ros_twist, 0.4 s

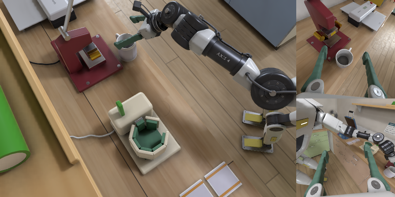R 446 -119 400, -10 95 -29, 95 18 26, 124. L 920 59 155, 75 -16 -64, -21 -98 0, 124. Camera 715 630 869, 9 -40 -91, -98 -19 -1

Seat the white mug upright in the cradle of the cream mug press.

right_twist: {linear: {x: 0.000, y: 0.000, z: 0.000}, angular: {x: 0.00, y: 0.00, z: 0.00}}
right_gripper: {position: 0.124}
left_twist: {linear: {x: 0.013, y: -0.006, z: -0.041}, angular: {x: 0.00, y: 0.00, z: 0.00}}
left_gripper: {position: 0.112}
